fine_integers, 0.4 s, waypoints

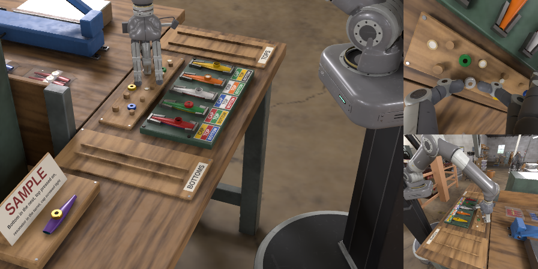R 572 -390 7, 2 17 -99, 10 98 17, 26, tips 0 -26 158, 30 124 157, 0 24 161, -30 124 157. Base. Camera 790 1213 976, -19 -78 -60, -97 23 1
57180,-39047,730,1606,31179,2625,2592,0,-2567,15774,3034,12434,15720,0,2356,16052,-3034,12438,15707,0,0,0

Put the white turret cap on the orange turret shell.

57174,-39051,749,1606,31179,2620,1237,0,-1969,15775,3034,12452,15719,0,1465,15992,-3034,12431,15747,1,-1,-3
